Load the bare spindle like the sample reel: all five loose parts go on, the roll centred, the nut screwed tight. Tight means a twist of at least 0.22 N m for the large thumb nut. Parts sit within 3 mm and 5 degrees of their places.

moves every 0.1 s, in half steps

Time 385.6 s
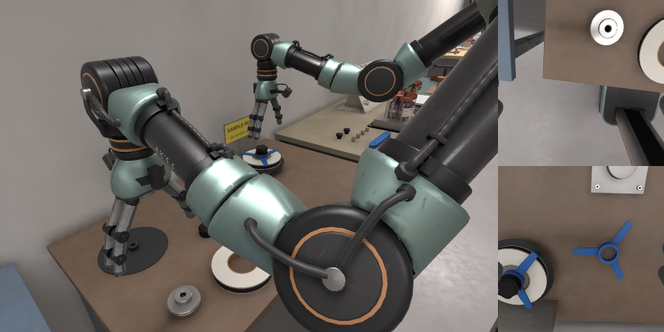C527 R515576466500600500441500420126t500425646i512574647m488574647e583535427 L463575341500600500559500580126t500575645i512426647m488426647e522544294

R504498501 L503498500t500499500i500501500m500501500
L500510500500498500500t500491500i500509500m500509500
L497530498500496500500t500488500i500512500m500512500
R503498500 L492556497500494500500t500489500i500511500m500511500
L487580497499494502500t500491500i500511500m500511500
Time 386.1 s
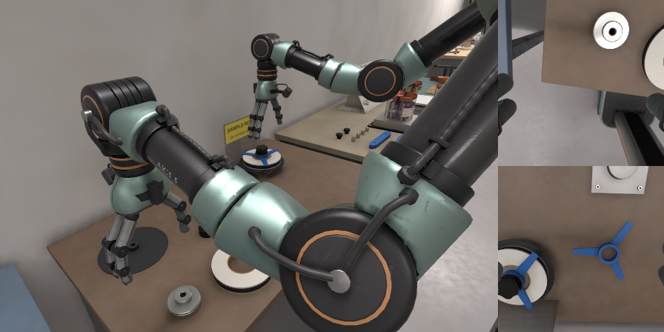C527 R515576466500600500441500420126t500425646i512574647m488574647e583535427 L461584340501600500557500582108t500563646i512438647m488438647e523545294

L482596496499494502500t500493500i500511500m500511500
L482598496502494501500t500494500i500511500m500511500
L482600494502494501500t500494500i500511500m500511500
L482598494500494503500t500494500i500511500m500511500
L484594495500494503500t500493500i500511500m500511500
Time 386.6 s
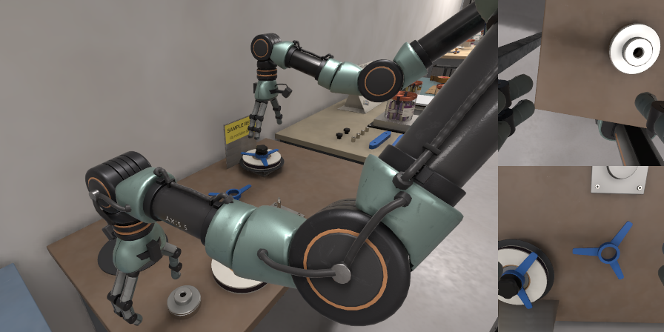C527 R515576466500600500441500420126t500425646i512574647m488574647e583535427 L456610339501600500552500585082t500553646i512455647m488455647e526548300

L484582498500492503500t500492500i500512500m500512500
L488566499499492502500t500491500i500512500m500512500
L493546499499494502500t500491500i500505500m500505500
L498526499500496503500t500491500i500505500m500505500
Lt500491500i500503500m500503500
